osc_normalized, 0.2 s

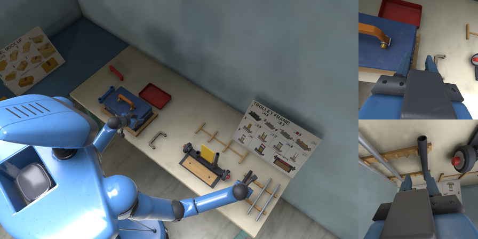R 642 -409 80, 49 9 -87, -19 98 0, 38. L 439 285 146, 69 14 -71, 20 -98 1, 42. Base. Camera 69 -561 1593, 33 40 -85, 77 -64 -1

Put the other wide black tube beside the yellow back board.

[0.000, 0.000, 0.000, 0.000, 0.000, 0.000, 0.18, 0.004, 0.001, 0.000, 0.009, -0.008, 0.000, 0.11, 0.012, 0.128, -0.002]
